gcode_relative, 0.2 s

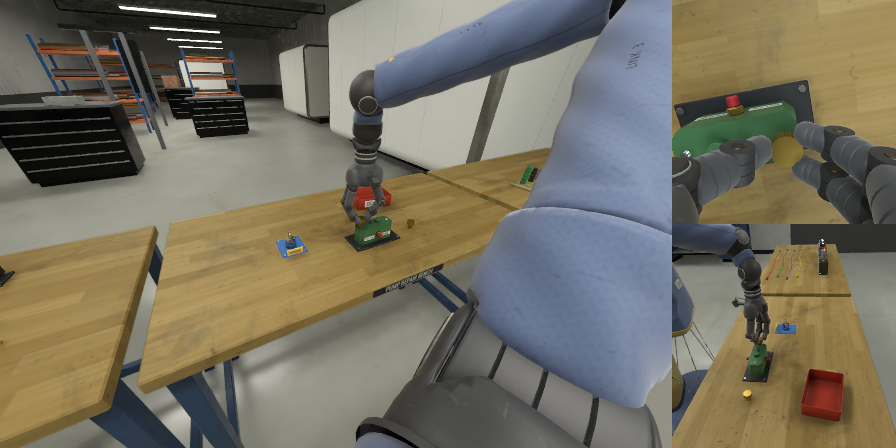R 504 -606 104, 0 -1 -100, 57 82 -1, 16, tips 0 -20 176, 15 17 177, -15 18 177. Camera 115 -74 475, 59 -62 -52, -73 -69 0

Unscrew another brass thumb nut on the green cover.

G91 G1 X1.0 Y0.0 Z-0.3 A0.0 B0.2 C21.0 S0.9
